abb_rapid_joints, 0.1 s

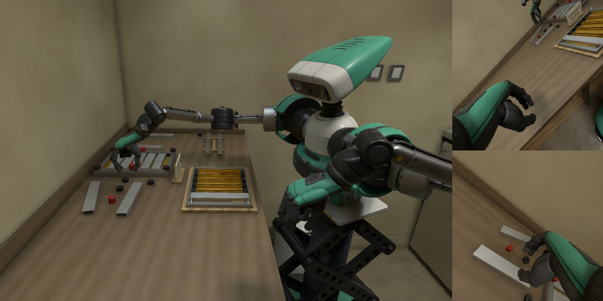R joints 89 33 -64 72 48 -81 48, 695 -214 126, 0 1 -100, 97 -25 0, 38, tips 15 21 125, 24 73 126, 6 73 125, -10 40 66, -21 39 60. L joints 96 115 -60 140 113 -70 0, 327 309 195, -1 0 -100, -88 48 1, 16, tips 15 -31 125, 23 -61 126, 7 -62 126, -10 -40 66, -21 -39 59. Torso joints 212. Base. Camera 638 757 573, -27 -88 -38, -96 29 3
T_ROB_R: MoveAbsJ [89.3,33.4,-64.0,72.2,47.9,-81.1,47.7], vmax, fine, tool0;
T_ROB_R: g_MoveTo 37.6;
T_ROB_R: Set_thumb [14.6,20.9,124.5];
T_ROB_R: Set_index [24.1,73.4,125.7];
T_ROB_R: Set_middle [6.4,73.4,125.0];
T_ROB_R: Set_ring [-9.7,40.1,66.0];
T_ROB_R: Set_little [-21.3,39.4,59.8];
T_ROB_L: MoveAbsJ [96.0,115.1,-59.5,139.8,112.9,-69.7,-0.2], vmax, fine, tool0;
T_ROB_L: g_MoveTo 15.6;
T_ROB_L: Set_thumb [15.5,-31.2,124.8];
T_ROB_L: Set_index [23.3,-61.5,125.7];
T_ROB_L: Set_middle [6.7,-62.0,125.6];
T_ROB_L: Set_ring [-10.0,-40.1,65.8];
T_ROB_L: Set_little [-21.5,-39.2,59.1];
Set_torso [212.1];
Set_base [0.0,0.0,0.0];

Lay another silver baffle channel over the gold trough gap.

T_ROB_R: MoveAbsJ [88.4,33.7,-64.2,72.5,47.5,-80.4,48.1], vmax, fine, tool0;
T_ROB_R: g_MoveTo 39.2;
T_ROB_R: Set_thumb [14.6,18.9,124.5];
T_ROB_R: Set_index [24.1,74.4,125.7];
T_ROB_R: Set_middle [6.4,74.4,125.0];
T_ROB_R: Set_little [-21.3,39.7,59.4];
T_ROB_L: MoveAbsJ [96.0,115.1,-59.5,139.8,112.8,-69.7,-0.1], vmax, fine, tool0;
T_ROB_L: g_MoveTo 15.7;
T_ROB_L: Set_thumb [15.3,-31.4,125.0];
T_ROB_L: Set_middle [6.7,-62.0,125.7];
T_ROB_L: Set_ring [-10.0,-40.0,65.9];
T_ROB_L: Set_little [-21.2,-39.2,58.5];
Set_base [0.1,0.0,0.0];
